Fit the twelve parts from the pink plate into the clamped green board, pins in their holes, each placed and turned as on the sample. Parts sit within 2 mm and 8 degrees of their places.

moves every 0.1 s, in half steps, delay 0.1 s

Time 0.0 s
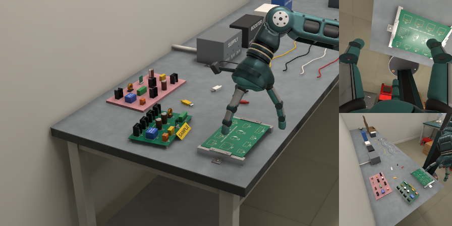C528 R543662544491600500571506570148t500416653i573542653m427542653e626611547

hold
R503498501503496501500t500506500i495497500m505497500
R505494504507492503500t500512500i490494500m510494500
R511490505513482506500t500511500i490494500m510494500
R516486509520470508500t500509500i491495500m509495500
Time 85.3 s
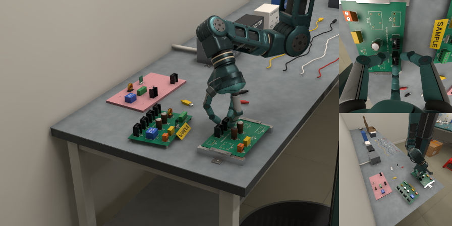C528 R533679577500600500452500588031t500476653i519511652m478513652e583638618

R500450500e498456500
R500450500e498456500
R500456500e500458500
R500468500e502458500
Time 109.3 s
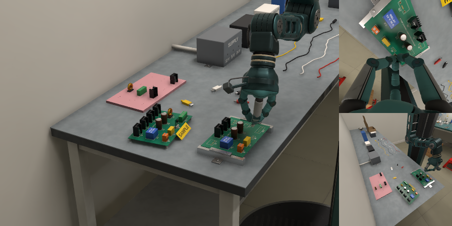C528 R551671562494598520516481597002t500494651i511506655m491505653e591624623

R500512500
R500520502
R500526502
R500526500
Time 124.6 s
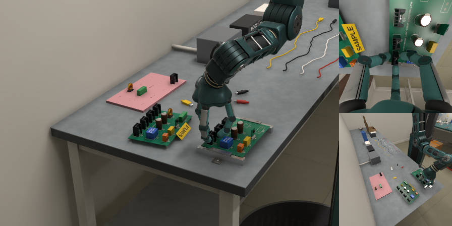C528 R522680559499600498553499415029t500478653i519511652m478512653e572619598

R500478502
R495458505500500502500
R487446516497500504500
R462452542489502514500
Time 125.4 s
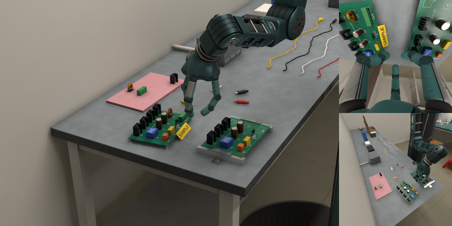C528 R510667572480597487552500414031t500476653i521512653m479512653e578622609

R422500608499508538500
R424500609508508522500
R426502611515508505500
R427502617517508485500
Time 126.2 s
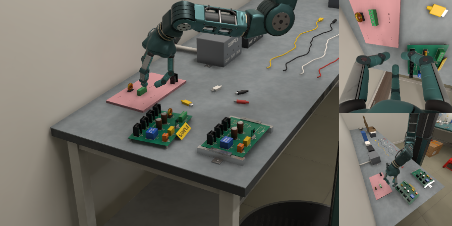C528 R479667621473596498545511412031t500476653i521512653m479512653e567621617

R464526589502502466500
R477532561501502480500
R488536532501502492500
R498532512500500498500
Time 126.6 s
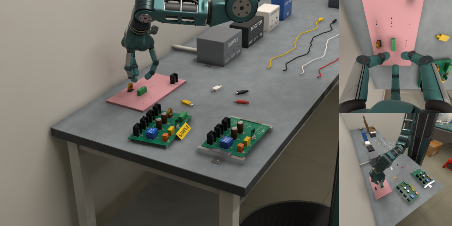C528 R471672640499600500545500411031t500476653i521512653m479512653e546612623

R500522502
R498512500
R500506500
hold
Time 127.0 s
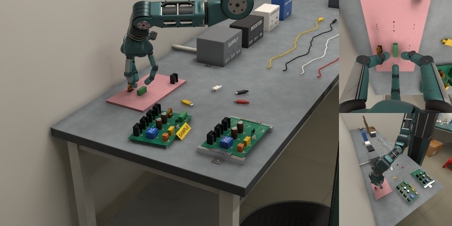C528 R471678641500600500545500411031t500476653i521512653m479512653e544611623

hold
hold
R500506498500502500500t500502499i498499499m503498499
R500512498t500506498i492496497m508495497
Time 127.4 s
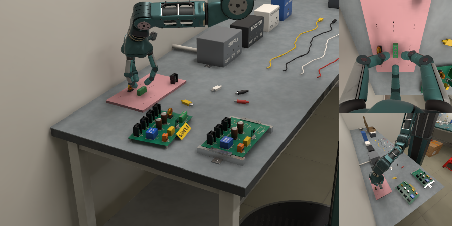C528 R471678642500600500545500411031t500476653i521512653m480512653e545611623

R498524500t500502499i498499499m503498499
R500532500t500505498i493496497m507496497
R500528500t500499501i502501501m497502501
R500518500i502501502
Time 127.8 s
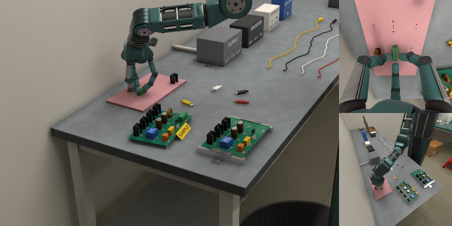C528 R471683641500600500544500410018t500481651i515509650m486508650e543610623

R500510500
Rt500499501i502501501m498501501
hold
hold
Rt500506500i496498500m504498500
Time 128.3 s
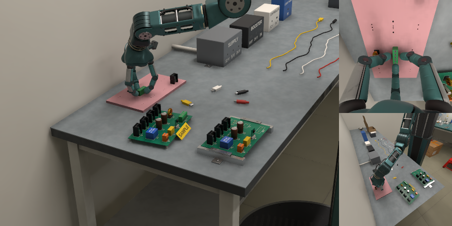C528 R471685641500600500544500410025t500479653i518510652m482511652e543610623

hold
Rt500506500
Ri496498500m504498500
Ri496498500
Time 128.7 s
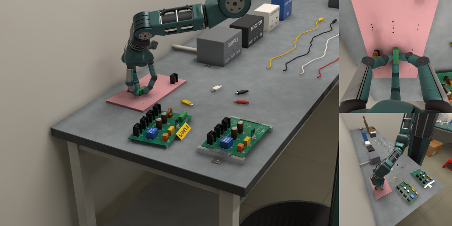C528 R471685641500600500544500410016t500485653i515509652m485509652e543610623

Rt500502499
Rt500503499i496498500m503498500
Rt500504498m504498499
Rt500504498i496498500m505497499
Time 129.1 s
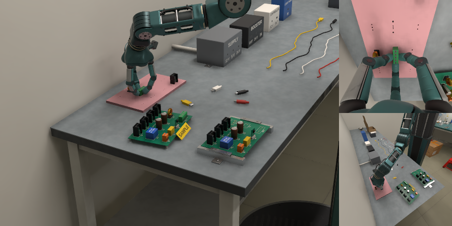C528 R471685641500600500544500410014t500485653i513508654m487508653e543610623

Rt500505498i494497498m506497498
Rt500505498i492496497
hold
R500498500
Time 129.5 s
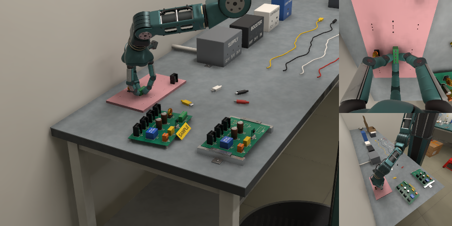C528 R471685641500600500544500410012t500486653i513507654m488507653e543610623

R500490500
R500478500
R503458496500502500500
R508440487500510502500
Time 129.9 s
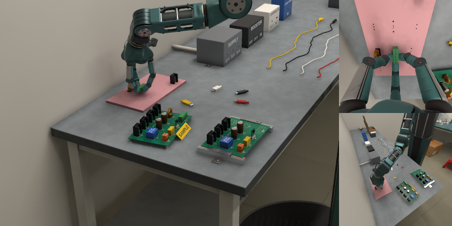C528 R471682641500600500544500410012t500486653i513507655m488507653e543610623

R527438460500534512500
R547446431498560522500
R562464413490578533500
R569480408481586541500
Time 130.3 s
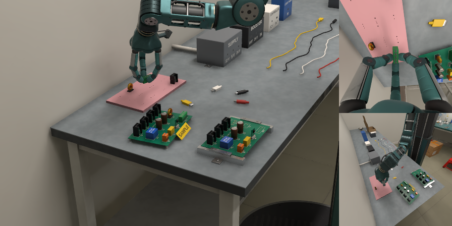C528 R478670631488599500515502401012t500486653i513507655m488507653e551615619

R574494411470586545500
R576500416460582544500
R579504420449578536500
R582506423440576528500
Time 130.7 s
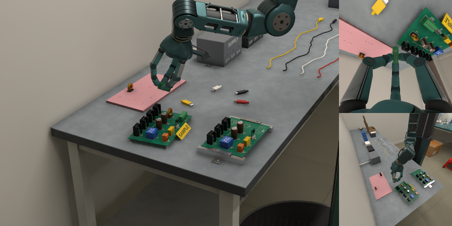C528 R492668612455589495459475412012t500486653i513507654m488507653e571622617

R586506426432574517500
R592504429426572503500
R595502433425570485500
R598500436428570471500
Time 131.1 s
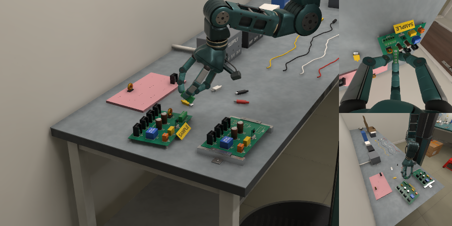C528 R510668597441579482429439466012t500486653i513507654m488507653e591624622

R597498442438570457500
R597498446451572445500
R593498453466574437500
R590500459479574433500
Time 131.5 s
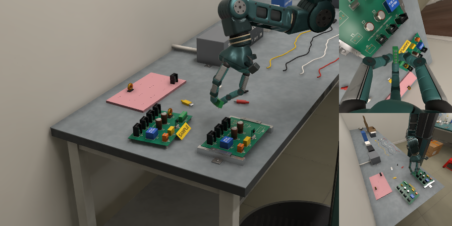C528 R531668585457587477412464530012t500486653i513507654m488507653e601624625

R588502462495576436500
R585508466508576443500
R578520471516572456500
R565532477518562469500
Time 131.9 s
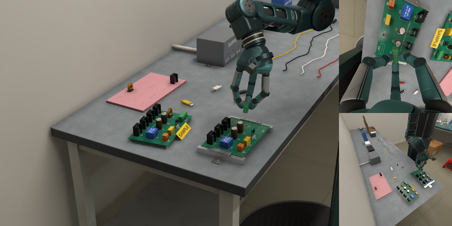C528 R550669578488599492434498575012t500486653i513507655m488507653e601623628

R541542487511540482500
R517546495503518492500
R504538499500506498500
R500524500
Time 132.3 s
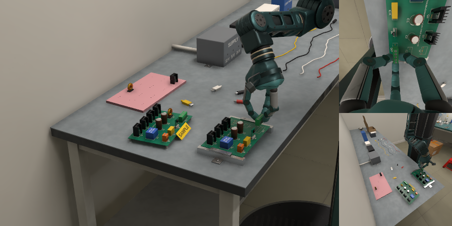C528 R558678575498600502454498589012t500486653i513507655m488507653e602623631

R500512500
R500506500
hold
hold
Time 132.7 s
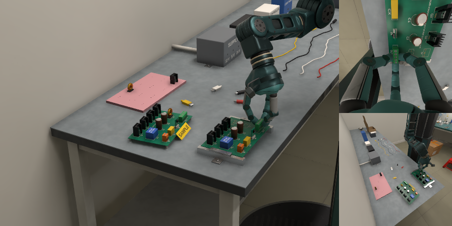C528 R558680575498600502455498589012t500486653i513507655m488507653e602623631

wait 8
R502502500500502500500
hold
R500504502
R500504500
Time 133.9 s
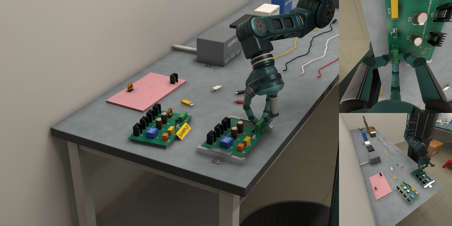C528 R558680575498600502455498589012t500486653i513507655m488507653e603623631

R500506500
R500506500
R500506500
R500508500
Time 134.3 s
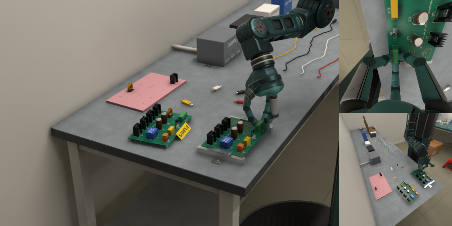C528 R558681575498600501455498589012t500486652i513507654m488507653e603623631

R500500500t500499500i498499498m500500499
Rm498501499
Rm497502500
Rt500502499i496497497m498501499
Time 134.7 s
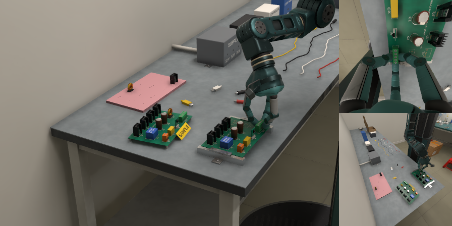C528 R558681576498600501455498589013t500485653i513508654m487507653e603623631

R500498500t500504499i494496497m501500500
Rt500505499i492496496
hold
Rt500502499i498499499
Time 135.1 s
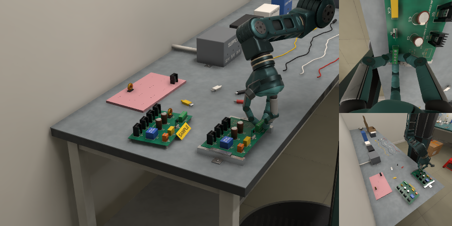C528 R558681576498600502455498589013t500485653i512507653m487508652e603623631

Rt500503498i497498499
Rt500504497i496497499
Rt500506497i494497498
R500498500t500506497i493496497
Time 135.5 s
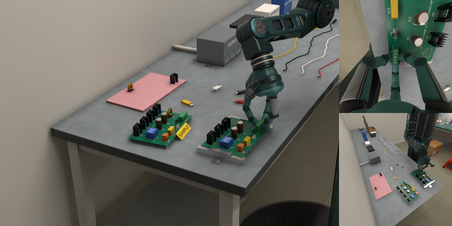C528 R558681575498600502455498589013t500485653i513507653m487508653e603623631

R500492500t500507497i492495496
R500488500
R500492500
hold
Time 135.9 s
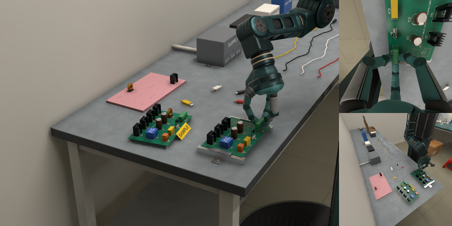C528 R558680575498600501455498589012t500486652i512507654m487508653e603623631

hold
R498500502497496495500
R498502502493492493500
R496502501493490493500
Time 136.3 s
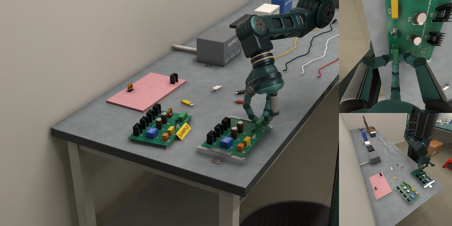C528 R558680576499600501454499589012t500486652i512507654m487508653e603623631

R498502502493490493500
R498500502495494495500
R498502502499498496500
R500500500500498498500
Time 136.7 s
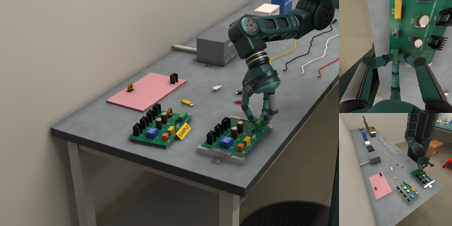C528 R557680576504600496449506586012t500486652i512507654m487508653e602623629

hold
hold
hold
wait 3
R502502500503504505500
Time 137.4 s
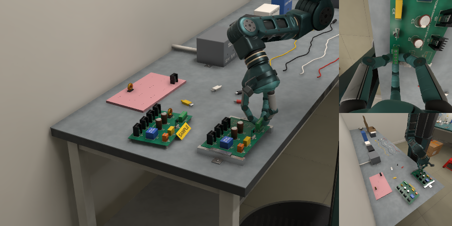C528 R557680576505600496448506585012t500486652i512507654m487508653e601623628

R502502498507510516500
R504504499509510518500
R502506498
R500508500
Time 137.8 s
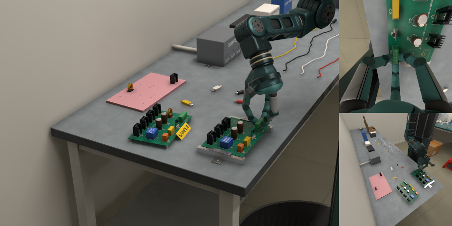C528 R558680576497600500453498588012t500486652i512507654m487508653e603623631

R498506500
R500506500
R500506500
R500504500
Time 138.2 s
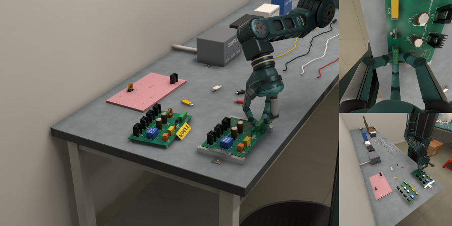C528 R558682576496600501453497588012t500486652i512507654m487508653e603623632

R500504500
hold
hold
hold
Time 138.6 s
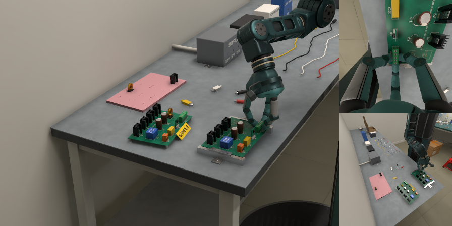C528 R558683576496600501453498588012t500486652i512507654m487508653e603623632

Rt500494500i504502500m496502500
Rt500495499
hold
Rt500497500i504502500
